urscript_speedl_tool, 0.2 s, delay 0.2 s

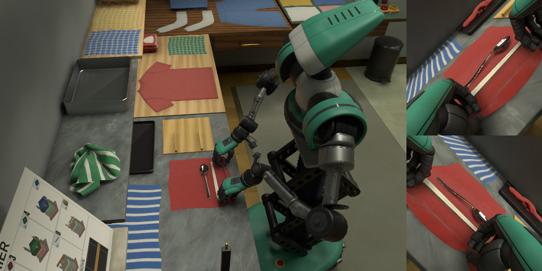R 85 1196 1160, -3 100 -1, -96 -3 -29, 3, tips 16 40 123, 21 57 125, 4 59 125, -13 54 122, -27 56 109. L 105 1198 975, -3 100 2, 99 3 -14, 5, tips 16 -40 121, 21 -59 123, 4 -62 123, -12 -60 122, -28 -62 109. Base. Camera 1210, 0 66 75, 100 0 0

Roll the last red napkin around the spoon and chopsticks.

speedl(in_tool([0.000, 0.000, 0.000, 0.00, 0.00, 0.00]), a=5) # right
rq_move(232) # right
set_thumb([0.000, 0.000, 0.000]) # right
set_index([0.000, 0.000, 0.000]) # right
set_middle([0.000, 0.000, 0.000]) # right
set_ring([0.000, 0.000, 0.000]) # right
set_little([0.000, 0.000, 0.000]) # right
speedl(in_tool([-0.001, -0.002, 0.002, 0.00, 0.00, 0.00]), a=5) # left
rq_move(254) # left
set_thumb([0.003, -0.012, -0.005]) # left
set_index([0.000, 0.010, -0.003]) # left
set_middle([0.000, 0.009, -0.001]) # left
set_ring([0.000, 0.008, 0.000]) # left
set_little([-0.001, 0.006, 0.000]) # left
set_base([0.000, 0.000, 0.00])
